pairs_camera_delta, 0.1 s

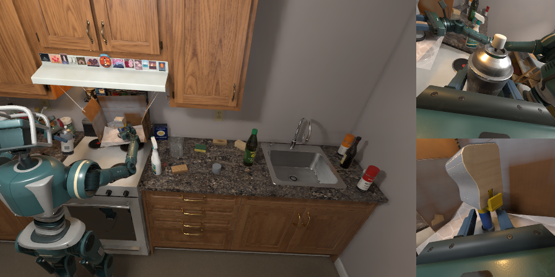R -660 -78 1714, -68 -43 60, 73 -46 50, 42. L -876 0 1403, 91 40 11, -4 36 -93, 66. Base. Camera 2058, 6 -82 -56

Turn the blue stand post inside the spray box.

R: position x=+0 y=+0 z=+0 rotation rx=+0.0 ry=+0.4 rz=+0.3 grip=-3 | L: position x=+0 y=-1 z=-1 grip=-10
